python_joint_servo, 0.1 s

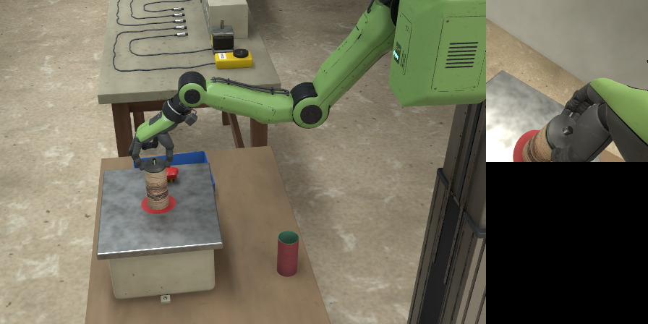R joints 32 2 75 -71 2, 660 -171 316, -1 0 -100, 100 -4 -1, 46, tips 15 16 124, 24 77 125, 6 77 125, -10 41 63. Torso joints 863. Base. Camera 556 1153 1170, -7 -84 -55, -100 9 0
arm.servo_j([0.567, 0.027, 1.306, -1.234, 0.032])
arm.gripper.move(0.046)
arm.move_thumb(0.015, 0.016, 0.124)
arm.move_index(0.024, 0.077, 0.125)
arm.move_middle(0.006, 0.077, 0.125)
arm.move_ring(-0.010, 0.041, 0.063)
torso.move(0.863)
base.move(0.000, 0.000, 0.000)

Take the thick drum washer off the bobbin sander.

arm.servo_j([0.576, 0.031, 1.368, -1.295, 0.039])
arm.gripper.move(0.031)
arm.move_thumb(0.015, 0.033, 0.121)
arm.move_index(0.023, 0.068, 0.124)
arm.move_middle(0.006, 0.068, 0.123)
arm.move_ring(-0.010, 0.041, 0.060)
